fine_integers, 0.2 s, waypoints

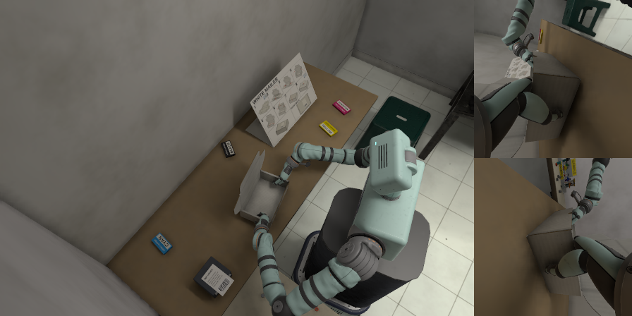R 451 -118 27, 52 15 -84, -4 99 15, 5, tips 11 37 104, 17 55 104, 3 55 104. L 452 114 28, 54 -15 -83, 6 99 -14, 4, tips 12 -31 104, 18 -47 104, 4 -48 105. Base. Camera 210 632 1542, 27 -44 -86, -90 -43 -6
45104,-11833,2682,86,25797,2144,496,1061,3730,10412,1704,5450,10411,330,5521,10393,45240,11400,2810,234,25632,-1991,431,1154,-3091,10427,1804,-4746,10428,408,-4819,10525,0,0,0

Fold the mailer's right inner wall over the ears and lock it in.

45217,-11437,2521,59,25799,2145,28,1483,5659,9524,1689,4907,10276,342,5089,10243,45358,11565,2647,245,25625,-2033,0,1408,-5210,9543,1723,-3811,10029,385,-4136,10214,832,2556,-951
